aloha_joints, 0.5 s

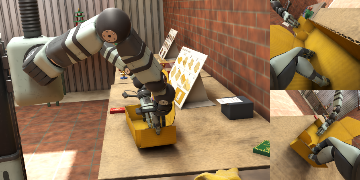R joints 129 44 8 110 -8 -26 -103, 429 -215 93, 2 9 -100, 20 97 9, 0, tips 13 29 104, 18 39 104, 4 41 103, -12 41 103. L joints 94 30 50 85 16 -26 -116, 489 84 12, 3 -4 -100, 3 100 -4, 81, tips 13 12 102, 18 -89 104, 3 -90 105, -10 -90 102. Torso joints 742. Base. Camera 56 -1273 537, 26 93 -25, 95 -29 -7
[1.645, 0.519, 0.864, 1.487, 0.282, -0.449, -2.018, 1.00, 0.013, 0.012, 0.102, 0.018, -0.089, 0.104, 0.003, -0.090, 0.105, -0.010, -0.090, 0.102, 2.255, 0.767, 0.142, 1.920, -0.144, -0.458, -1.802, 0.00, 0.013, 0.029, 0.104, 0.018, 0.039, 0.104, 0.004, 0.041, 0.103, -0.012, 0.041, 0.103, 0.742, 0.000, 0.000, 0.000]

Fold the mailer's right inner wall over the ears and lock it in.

[1.608, 0.513, 0.856, 1.455, 0.268, -0.462, -2.032, 0.91, 0.011, 0.005, 0.103, 0.018, -0.089, 0.104, 0.003, -0.084, 0.107, -0.010, -0.090, 0.102, 2.334, 0.688, 0.228, 1.980, -0.110, -0.425, -1.653, 0.00, 0.017, 0.053, 0.093, 0.015, 0.025, 0.097, 0.004, 0.038, 0.102, -0.009, 0.033, 0.099, 0.741, 0.000, 0.000, 0.000]
